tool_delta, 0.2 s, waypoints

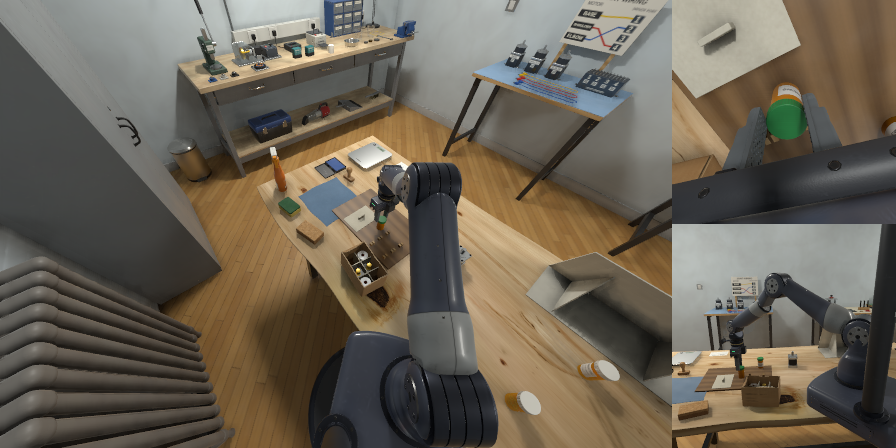R 192 734 600, 0 100 0, 88 0 48, 36. Base. Camera 810, 0 79 61, 100 0 0

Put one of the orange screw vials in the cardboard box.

R500501500500500500464 B500500500
